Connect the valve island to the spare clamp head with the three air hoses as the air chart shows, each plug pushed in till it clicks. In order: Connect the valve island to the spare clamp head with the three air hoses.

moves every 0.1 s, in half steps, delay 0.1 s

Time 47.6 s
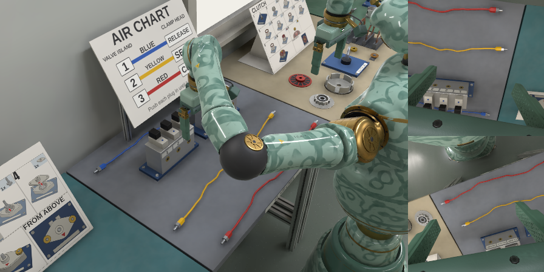C541 R588663518501600500430500429110e631618575 L500679469500600500430500429110e520641401

hold
B499499506
B496497521
L502498499 B494496534
R502498496 B494495538
B495496530
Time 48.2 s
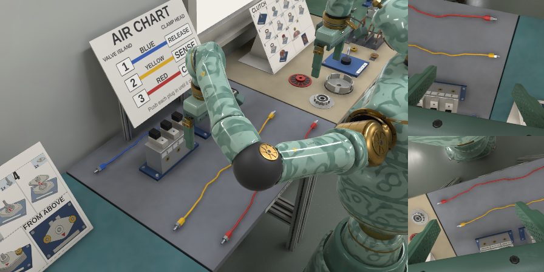C541 R587663513501600500436500423110e625618574 L503679456500600500436500423110e530641390

L501500502
hold
hold
hold
hold
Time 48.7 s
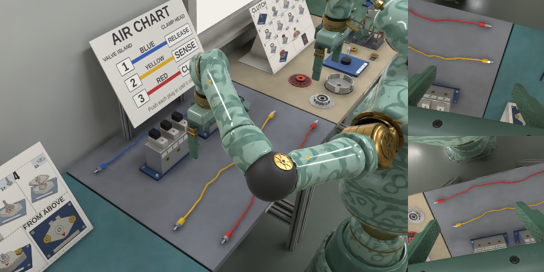C541 R586663512501600500438500421110e623618573 L504679453500600500438500421110e532641388

hold
hold
R497514511500508500497 L497510499500492500497
R494530525503516501491 L493524500500482500491e495518499
R487544538503522501500 L488536500499474503500e493524500
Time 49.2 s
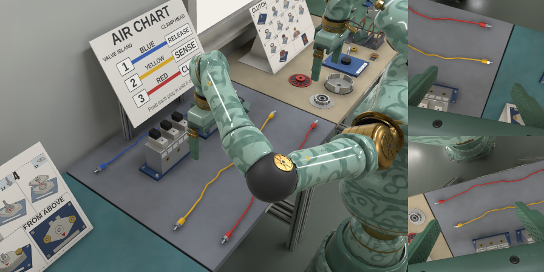C541 R585667514500600501434501425101e623620575 L504682453500600500444500417101e532642388

R485554546503528501494 L486544499499468503494
R484560549503532501500 L486548499499464503500
R484560549504532502494 L486548499499464503494
R483560550505532501500 L486550499501464502500
R483560550504532500494 L485550497501464502494
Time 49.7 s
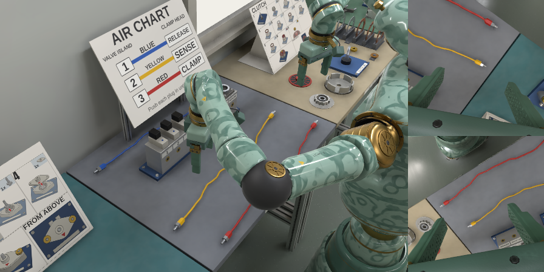C541 R581683528501600504415502448089e625629583 L499695453498600499474499403089e530647388

R483562550503532501500 L485548497499464503500
R485560550504532502492 L486546499499466503492
R485560550504532502500 L486548499500466504500
R484558549504532502491 L486548499500464504491e491522505
R483560550505532501500 L485548497501464502500e491524505
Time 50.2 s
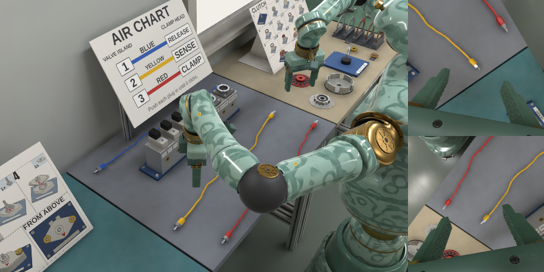C541 R577699541502600506404503474066e626637588 L495708452497600498505498400066e529650388

R483560550504530500491 L485548497501464502491e491520508
R484560549503532501500 L486548499499464503500e492512510
R484560549504532502491 L484548500499466503491
R485560550504530502500 L486548499500466504500
R484560549504532502494 L485548497500464504494
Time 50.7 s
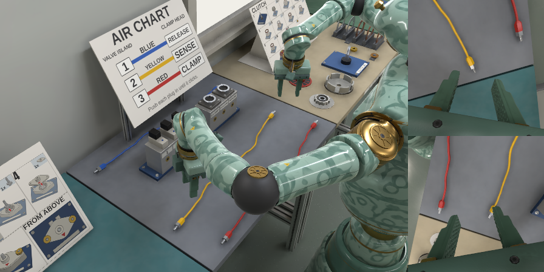C541 R572716555504600509400503505048e627648592 L490722452496600496539498408048e527654391

R484560549505532501500 L486548499501464502500
R484560549505532501500 L486548499501464502500
R483560550504532502500 L485548497499464503500e493520511
R484560549504532502500 L485548497499466503500e490520518
R486558548504530502500 L486548499499466503500
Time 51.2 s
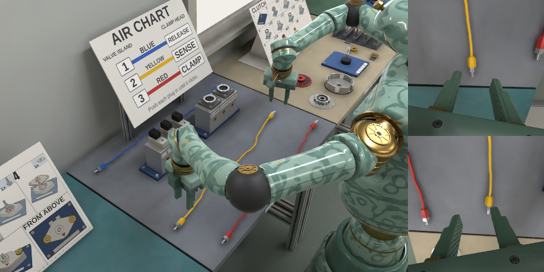C541 R568734569506599511407502536042e627659594 L486736452496600494569498427042e524658396

R485554546504528502497 L487544498500468504497
R488544535503522501500 L492534498502474503500
R493528523503516501500 L495522499501482502500
R496512509 L497510499
R499502503501502502500 L500502500500498500500
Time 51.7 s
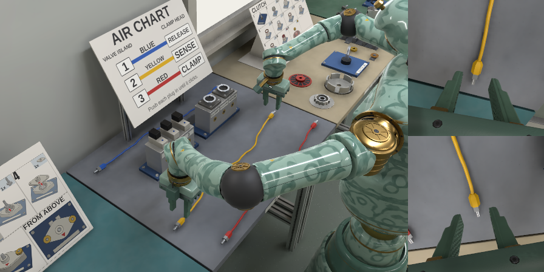C541 R565746578508599513416500555039e625667593 L483746452496600493584500446039e521661400

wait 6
L502498499
hold
hold
R502516499 L501514497
R503534498 L501528495
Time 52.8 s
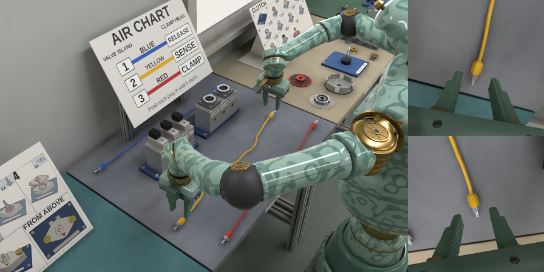C541 R565746578508599513416500555039e625668593 L483746452496600493584500446039e521662400

R506544499 L500538496
R504546500500498500500 L501542497501502502500
R502538499 L501536497
R502528499500500500500 L502526499
R500514500 L502512499
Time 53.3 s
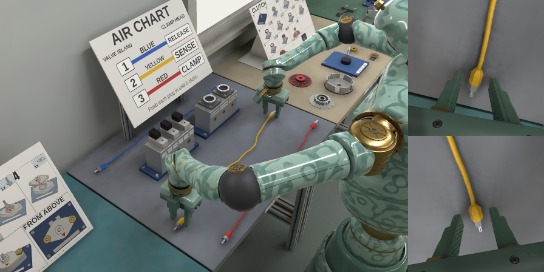C541 R566757578508599513416500554039e624674591 L483756451495600493584500446039e521665402

hold
hold
R502498499500500500461 L500500500500500500461
hold
hold
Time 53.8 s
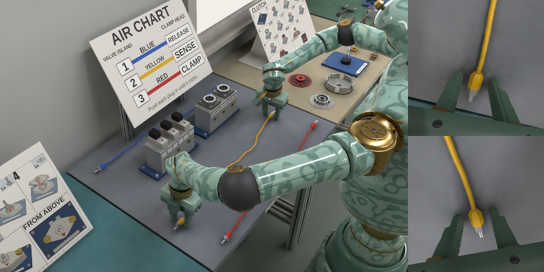C541 R566759578508599513416500554021e624675591 L483758451495600493584500446018e520666403

hold
hold
hold
R497476499500496500500 L501480506500504500500
R495456499500490500500 L503462512500512500500
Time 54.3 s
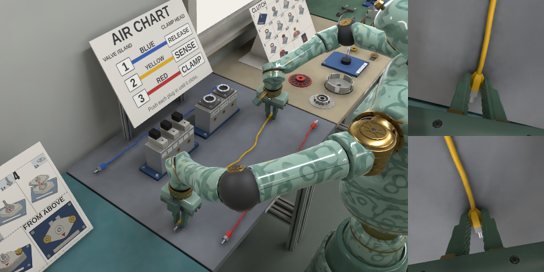C541 R565757578508599513415500553017e624674591 L483756452495600494583500444017e521665402

R490458494500480500500 L505462525500522500500
R484470493500472500500 L508472537500530500500
R480480493500468500500 L507482544500536500500
R482488492500468500500 L506490543500536500500
R482492492500468500500 L506492543500536500500e489494529
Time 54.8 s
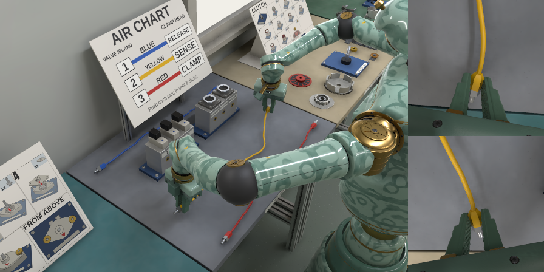C541 R561750577505599514405500533017e623669591 L484750460494600495566500425017e520663405

R481494491500466500500 L507492544500536500500
R481494491500466500500 L509492543500536500500
R480492493501468502500 L508494542500536500500
R481492491501468502500 L508494542500536500500
R481492491500468500500 L507492544501536502500
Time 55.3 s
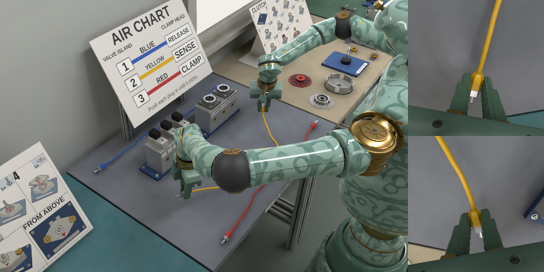C541 R556748575500599515400500501017e619667589 L486748472492600497536500407017e517663413

R482492492500468500500 L507492544501536502500
R482492492498468501500 L509492543500536500500
R481492491498468501500 L509492543500538500500
R481492491500466500500 L506494543500538500500
R481494491501466502500 L506494543500536500500
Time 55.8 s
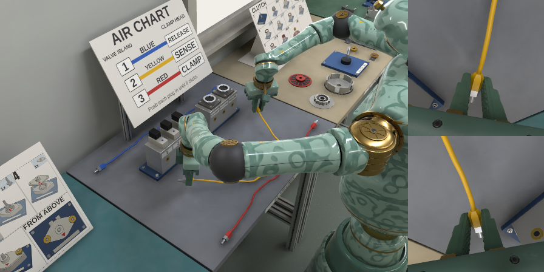C541 R550746572495599514405500470017e617666587 L488746484491600500501500400017e516663420

R481494491501468502500 L509494543500536500500
R482492492500468500500 L509492543501536502500
R482492492500468500500 L509492543501536502500
R481492491500466500500e493504492 L509492543500536500500
R481492491501466502500 L506492543500536500500
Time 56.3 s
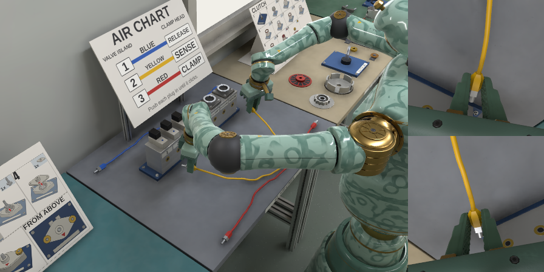C541 R544745570491599512419500441017e614665584 L491745497491600503467500406017e515665429

R478494494501468502500 L502496543501536502500
R477498500500470500500 L498498540501534502500
R478502506500476500500 L491502533500526500500
R481506511500484500500 L486504524500518500500
R489504509500492500500 L490504511
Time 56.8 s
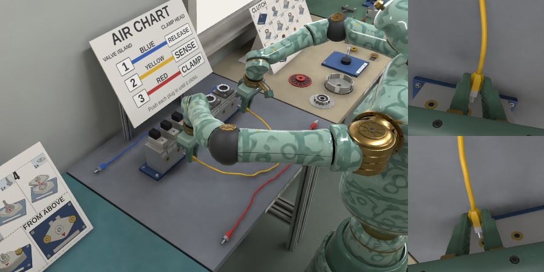C541 R538744570488599509438500421017e611666582 L490745507492600506440500420017e515667438

hold
hold
hold
R494502506 L492494507500502500500
R487504510503498501500 L485492511
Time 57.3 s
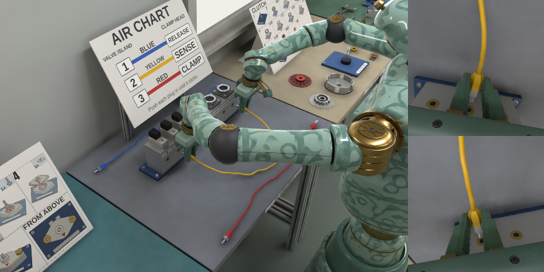C541 R537745571488599509440500420017e611667581 L489745508492600506438500421017e515668439

R487504510 L487494510502502499500
R491500508 L491498508
R491498505 L491498508500500500500
R492498507 L491498508
R496500505
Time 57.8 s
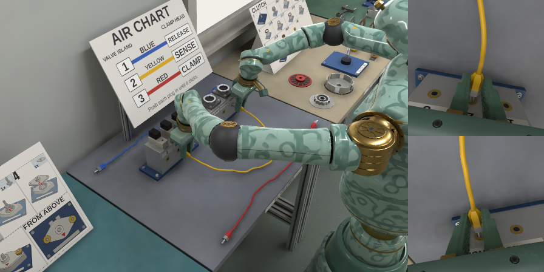C541 R534746573488599510441500419017e608668578 L485744511493600506437500422017e516669443

hold
R498498501
hold
hold
R495498503 L495498503
R491498505 L492498507
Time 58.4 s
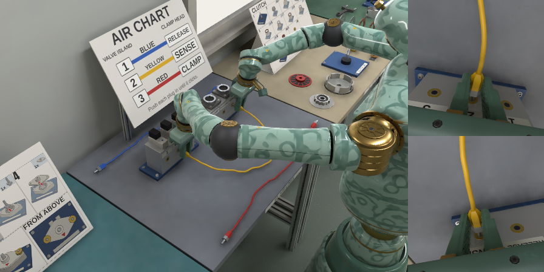C541 R533746574488599510441500420017e608668578 L485744511493600506437500422017e516669444

R489498509 L489498509
R485498511 L485498511
R487498510 L487498510
R485498511 L485498511
R482498513 L482498513
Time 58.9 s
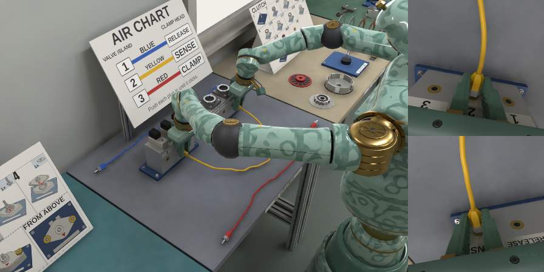C541 R532746575489599509441500420017e606669576 L483744512494600505437500422017e517670447

R480500514 L480498514
hold
hold
R491500505 L491498508e498490501
R495500503 L493498504
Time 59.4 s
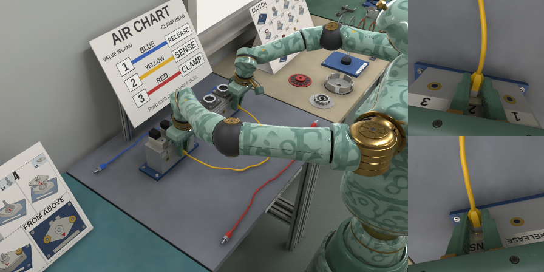C541 R531746576489599509440501420017e605670574 L483744513494600505437500422017e517670448

R500498500 L498498501
R503498498 L502498499
R505498497 L503498498
hold
hold
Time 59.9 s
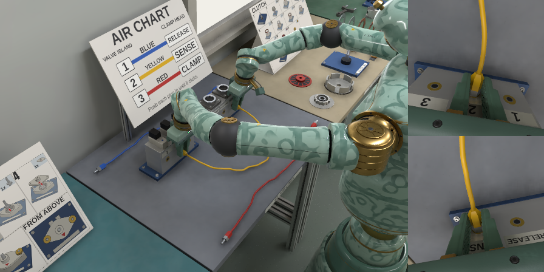C541 R531746576487599510441500419017e607669576 L483744513493600506437500422017e516669446

hold
R502498499499500498523 L500496500500500500523
R500498500 L498498501
L498498501
hold
hold
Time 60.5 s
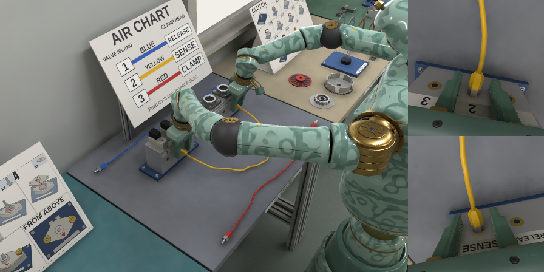C541 R531746576488599509441500419040e606669576 L482744513493600506437500422040e517669447

hold
hold
hold
R509478492 L508478493
R521458485500502500500 L519456484500498500500
R540448481500510500500 L529448467500490500500
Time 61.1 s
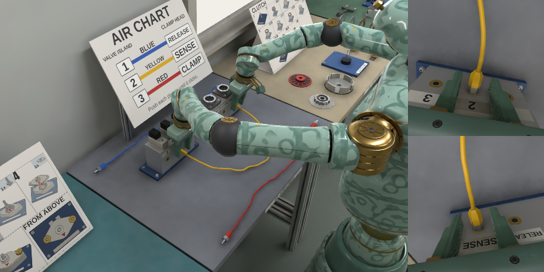C541 R532743575488599509441500420040e607668577 L483741512493600506438500422040e516668446

R555452479500520500500 L534452452500478500500
R556474485500528500500 L531474447500470500500
R555496491497532499500 L529496446499468498500
R553506495497534499500 L524506446499466498500
R553508495500534500500 L524510446499464498500
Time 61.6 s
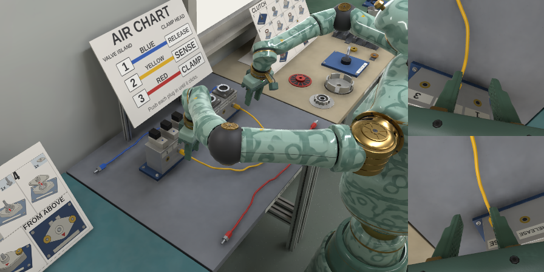C541 R547736571490599512422500438040e618659587 L492734498491599504461500408040e515659428

R552508493500532500500 L525510448499464498500
R552510493499532498500 L524510446499464498500
R551510496499532498500 L524512446499464498500
R551510496499534498500 L524512446500464500500e508492458
R553510495500534500500 L525510448500466500500
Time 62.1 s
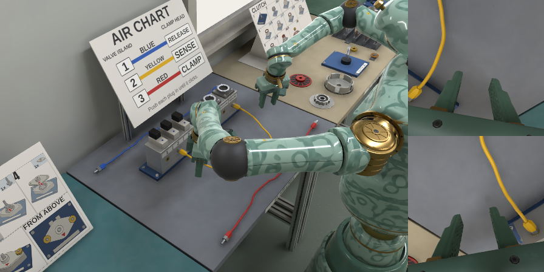C541 R560738569494599514407500463040e623659592 L498737484491600501492500400040e516659418

R552510493500532500500 L525508448499466498500
R550508494499532498500 L525510448499464498500
R550508494499532498500 L523510449500466500500
R552510493500532500500 L524510446500466500500
R550510494500532500500 L525510448499466498500
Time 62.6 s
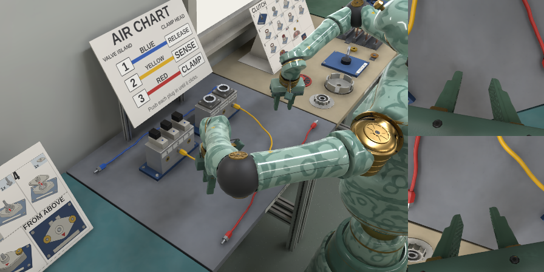C541 R574741567499599515400500494040e630660596 L504740470491600499525501403040e520658405

R550510494500534500500 L525510448499466498500
R552510493499534498500 L523510449500464500500
R552510493497532499500 L525510448500464500500e525520453
R550508494500532500500e533520513 L525510448499466498500
R550508494500532500500e532522511 L525510448499466498500
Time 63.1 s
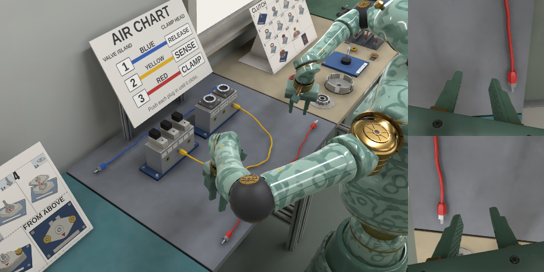C541 R589744565504599515404499529040e640664600 L512743454493600496559501419040e527662390

R552510493500532500500e532516511 L522510447500466500500
R547510493500532500500e528512509 L522510450500466500500
R544508493499530498500 L522508455500468500500
R535506496499522498500 L518506464500476500500
R526504496500516500500 L514506476499484498500
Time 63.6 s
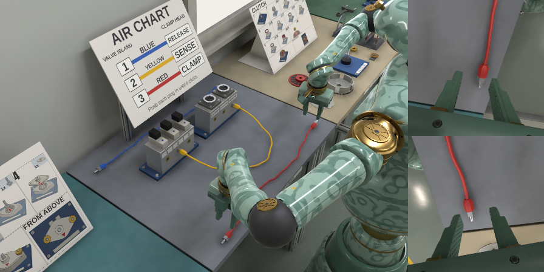C541 R601746564508599513415500553040e647668602 L517746442495600494580501439040e534665380

R515502498 L506504487499492498500
hold
hold
hold
R501516502 L500512500
R501534502 L499528498498500501500
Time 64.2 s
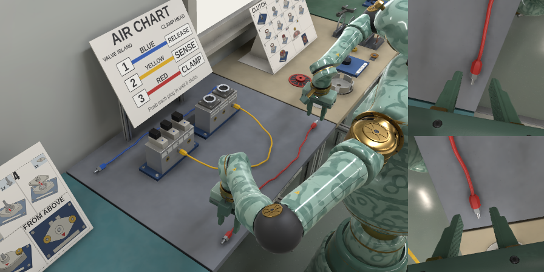C541 R603747563508599512418500557040e649669603 L518747439496600494583500444040e537666377

R501542502 L499538498
R503542501 L500540500
R503536501500500500500 L500534500
R502526499 L502524499
R500514500 L502512499
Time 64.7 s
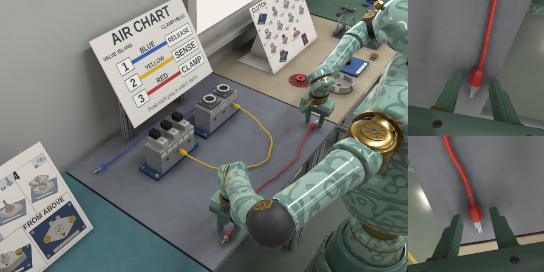C541 R604757564508599512418500557040e648675602 L518756439495600493583500444040e533667381

hold
hold
R502500499500500500460 L500500500500502500460
hold
hold
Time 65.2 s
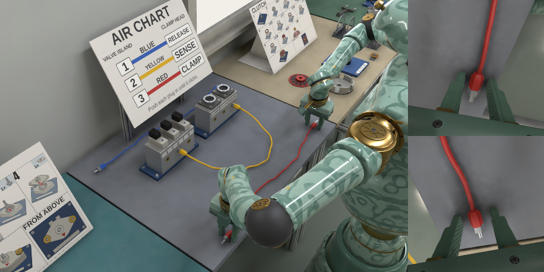C541 R604759564508599513418500557017e648676602 L518758439495600493582500443017e533667382

hold
hold
hold
R498474501500498500500 L501474502
R493448500500496500500 L500452507500504500500
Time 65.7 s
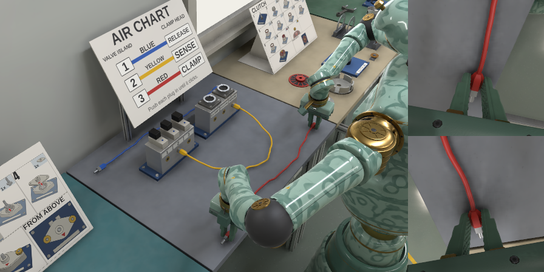C541 R604758564509599512418500557017e648676602 L518757439495600493582500443017e533667382

R471442494499486503500 L493446527503516501500
R447450489500472504500 L487454549505528501500
R436470489500468504500 L483470561505534501500
R432484487499466505500 L483484566505538501500
R433490484499464505500 L484490567505538501500
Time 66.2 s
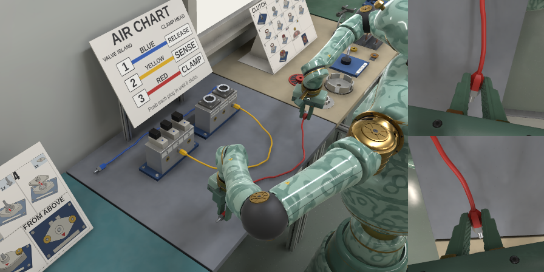C541 R590746561502599513406497535017e639667600 L514746453493600498565503424017e529664387

R434492486500464507500 L485492565505536501500
R432492487500466507500 L485492565507536500500
R434492486499466505500 L485490565507538500500
R434492486500464507500 L485490565506538503500
R434492486500466507500 L485492565506536503500
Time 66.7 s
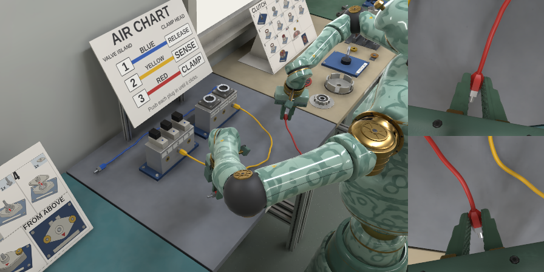C541 R573744558494599512400493505017e630666596 L510744469493600505536508407017e523663397

R431492485500466507500 L485490565508536502500
R433492484500464507500 L485490565507538500500
R434492486500464507500 L486492564505538501500
R434492486499466505500 L486492564506536503500
R433492484499466505500 L485490565506536503500
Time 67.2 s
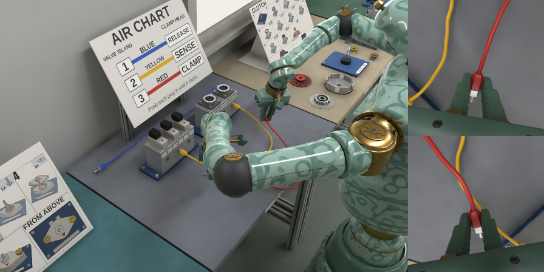C541 R552743554484599506406487468017e618665588 L506741489495599514498514401017e517664413

R435492485498466508500 L486490564505536501500
R435490485498466508500 L486490564505536501500
R435490485500466507500 L486490564508536502500
R435492485500466507500 L486490564508538502500
R435494485500466507500 L485494562505538501500
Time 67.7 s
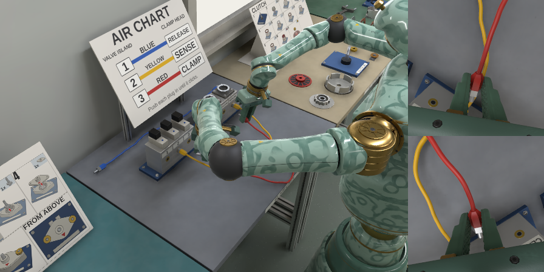C541 R535741550478598499421482442017e611667581 L502739505500598520466519408017e515666424

R437502491500466507500 L483500559505534501500
R442512497500470504500 L481510555505532501500
R458522504499478503500 L478522538504524502500
R476530510499486503500 L482530520501514502500
R489520509501494502500 L491520508
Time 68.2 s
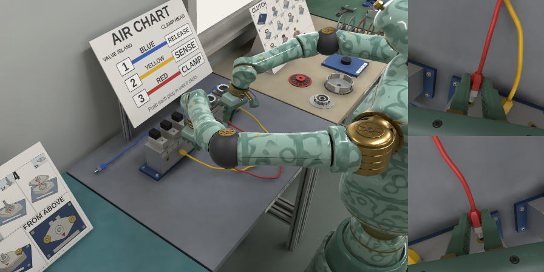C541 R520744549476597492440478423017e602672569 L497742519505597523442522422017e516671439

L497506502501500502500
hold
hold
R499498503 L501498502500502500500
R495498503 L499498505
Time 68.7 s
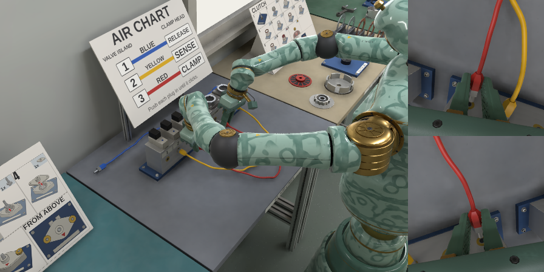C541 R519746550475597492441479422017e601674568 L496744520505597524440522423017e516673441

R493498504 L496500505498502501500
R493498504 L491500505
R492498507 L491498508
R492500507 L492498507
R496500505 L496498505
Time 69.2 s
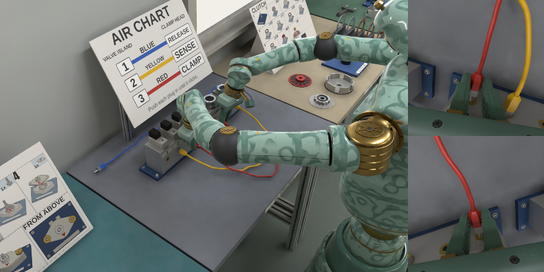C541 R517746551475597492441479422017e600674565 L494744522505597523439521423017e516673444

hold
hold
hold
R498498504 L497498502
R494498506 L493498504
R491498508 L490498506
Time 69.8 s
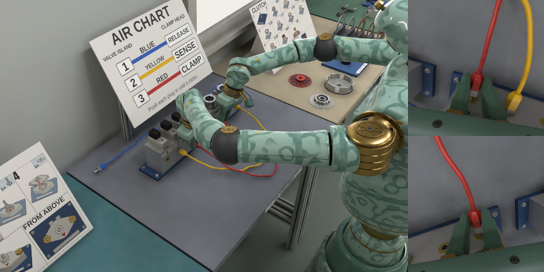C541 R516746552476597492441479422017e599675564 L493744522505597523439521423017e517674445

R490500511 L489498509
R487500513 L487500510
R488500512 L487498510
R487500513 L484500512
R483500515 L482500513
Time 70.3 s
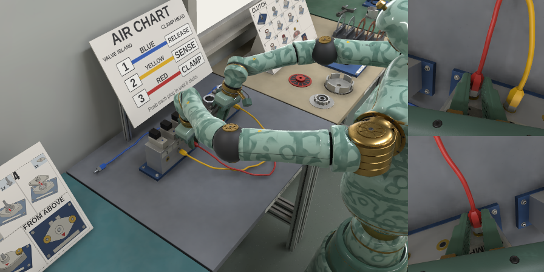C541 R515746553476597491441479422017e598676560 L492744523506597522439521423017e518674448

R481500516 L482500513
hold
R491500508
R494500506 L493500504
R499500503 L497500502
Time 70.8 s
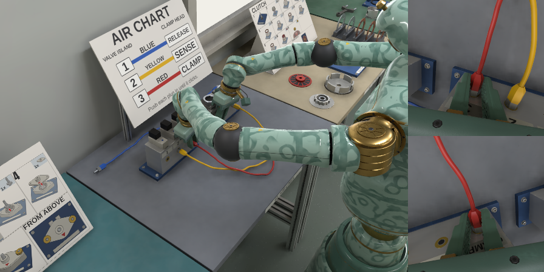C541 R514746553476597492441479422017e597676559 L491744524506597522439521423017e518674448

R503500501 L502500499
R505500497 L505498497
hold
R506498499 L505498497
hold
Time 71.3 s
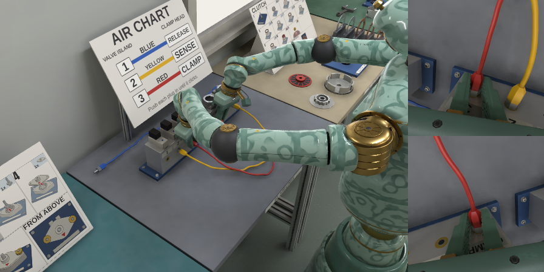C541 R514746553475596492442478422017e598675562 L491744524505597523439521423017e517674447

hold
R502498499499500498523 L502498499500500500523
R500500500 L500498500
hold
hold
R501498502 L500500500
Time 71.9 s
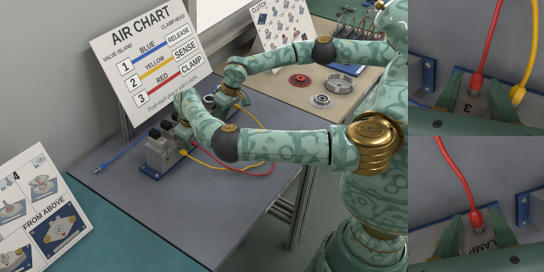C541 R514746553476597492442478422040e598676561 L491744524505597523439521423040e517674447

hold
R500498500
hold
hold
hold
